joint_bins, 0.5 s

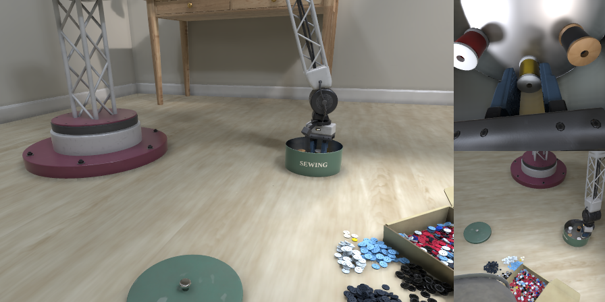R joints -11 83 25 56 0 17 -67, 876 164 46, 0 0 -100, -98 21 0, 28. Camera 964 -983 419, -35 88 -32, 93 36 -2

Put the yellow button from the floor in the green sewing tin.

128 122 130 133 128 127 128 108
